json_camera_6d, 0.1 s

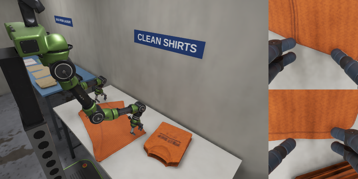R 24 347 1325, 13 79 60, 68 -51 52, 50, tips 0 -34 145, 12 33 147, -12 33 146. L -352 115 1738, 17 81 56, -85 41 -34, 50, tips 0 35 146, 12 -33 147, -12 -32 147. Base. Camera 1017, -1 -87 -50
{"right": {"position": [0.024, 0.347, 1.325], "rotation": [-0.719, -0.341, 0.605, 0.682, -0.513, 0.521], "gripper": 0.050, "thumb": [0.000, -0.034, 0.145], "index": [0.012, 0.033, 0.147], "middle": [-0.012, 0.033, 0.146]}, "left": {"position": [-0.352, 0.115, 1.738], "rotation": [0.504, 0.423, -0.753, -0.848, 0.410, -0.337], "gripper": 0.050, "thumb": [0.000, 0.035, 0.146], "index": [0.012, -0.033, 0.147], "middle": [-0.012, -0.032, 0.147]}, "base": [0.000, 0.000, 0.000]}

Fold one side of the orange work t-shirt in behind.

{"right": {"position": [0.023, 0.362, 1.335], "rotation": [-0.719, -0.340, 0.606, 0.692, -0.434, 0.577], "gripper": 0.051, "thumb": [0.000, -0.035, 0.145], "index": [0.012, 0.033, 0.147], "middle": [-0.012, 0.033, 0.146]}, "left": {"position": [-0.352, 0.131, 1.745], "rotation": [0.504, 0.422, -0.753, -0.859, 0.335, -0.387], "gripper": 0.050, "thumb": [0.000, 0.034, 0.146], "index": [0.012, -0.033, 0.147], "middle": [-0.012, -0.033, 0.147]}, "base": [0.000, 0.000, 0.000]}
